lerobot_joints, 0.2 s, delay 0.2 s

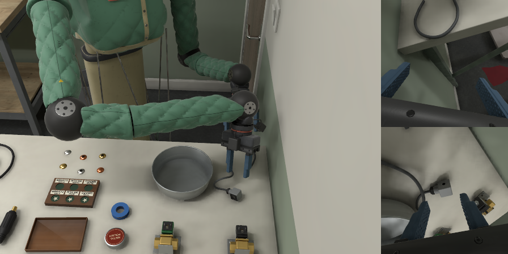R joints 70 17 -89 94 -136 98 -33, 783 79 85, 39 -29 -87, 88 38 27, 51. L joints -15 12 2 130 30 -71 126, 564 255 -1, 64 -36 -68, -73 -56 -39, 110. Torso joints 834. Camera 1373 -424 989, -63 36 -69, 49 87 0
{"right_j1.pos": 69.9, "right_j2.pos": 16.6, "right_j3.pos": -88.7, "right_j4.pos": 93.9, "right_j5.pos": -135.6, "right_j6.pos": 97.7, "right_j7.pos": -33.1, "right_grip.pos": 46, "left_j1.pos": -14.9, "left_j2.pos": 11.6, "left_j3.pos": 2.3, "left_j4.pos": 130.4, "left_j5.pos": 29.6, "left_j6.pos": -71.4, "left_j7.pos": 125.7, "left_grip.pos": 100, "t1.pos": 834.3}

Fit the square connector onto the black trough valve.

{"right_j1.pos": 69.9, "right_j2.pos": 16.6, "right_j3.pos": -88.8, "right_j4.pos": 93.7, "right_j5.pos": -135.7, "right_j6.pos": 97.5, "right_j7.pos": -33.2, "right_grip.pos": 46, "left_j1.pos": -14.9, "left_j2.pos": 11.5, "left_j3.pos": 2.3, "left_j4.pos": 130.5, "left_j5.pos": 29.5, "left_j6.pos": -71.4, "left_j7.pos": 125.7, "left_grip.pos": 100, "t1.pos": 834.3}
